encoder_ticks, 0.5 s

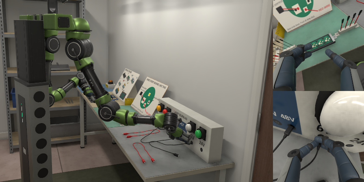R joints 56 23 71 48 -95 14, 540 -640 61, 75 -22 -62, -3 -95 30, 0, tips 0 -8 143, 12 -2 143, -12 12 146. L joints 17 -13 127 49 -111 27, 460 178 130, 69 -32 -65, -63 -70 -32, 35, tips 0 27 146, 12 -26 146, -12 -26 146. Torso joints 606. Base. Camera -642 -1603 692, 62 75 -22, 78 -63 3
2690,2307,2855,2594,970,2206,0,0,-8,143,12,-2,143,-12,12,146,2237,1901,3488,2607,787,2351,35,0,27,146,12,-26,146,-12,-26,146,606,0,0,2048

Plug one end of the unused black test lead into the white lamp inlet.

2682,2322,2832,2594,981,2203,0,0,9,135,12,-10,139,-12,-7,137,2235,1902,3487,2607,787,2352,35,0,27,145,12,-26,146,-12,-26,146,606,0,0,2048
